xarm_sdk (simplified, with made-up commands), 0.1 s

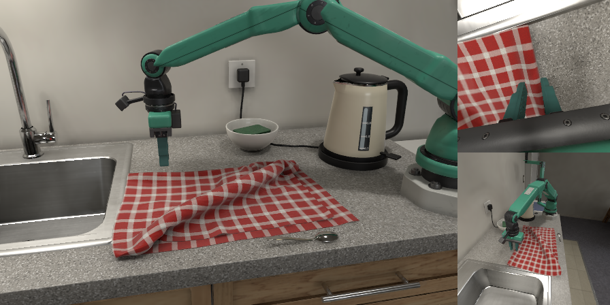R 566 272 56, 0 0 -100, 67 -74 0, 24. Camera -6 842 400, 52 -76 -38, -83 -56 -1
arm.set_servo_cartesian([565.9, 272.0, 55.7, -180.0, 0.0, 42.1])
arm.set_gripper_position(185)

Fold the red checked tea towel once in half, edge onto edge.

arm.set_servo_cartesian([568.3, 270.4, 25.8, -180.0, 0.0, 40.0])
